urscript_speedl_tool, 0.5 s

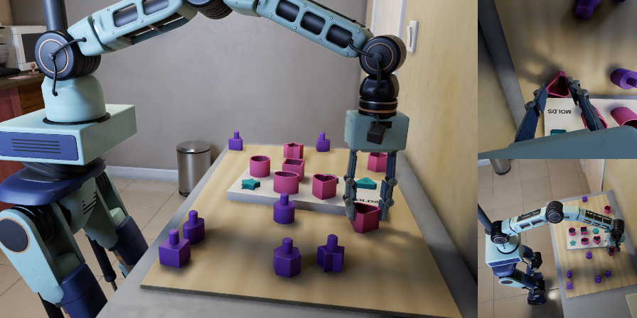R 239 343 705, 0 100 0, -100 0 3, 47. Base. Camera 1251, 0 33 95, 100 1 0

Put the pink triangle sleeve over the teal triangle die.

speedl(in_tool([-0.006, -0.001, -0.049, 0.00, 0.00, -0.14]), a=5)
rq_move(187)
set_base([0.000, 0.000, 0.000])
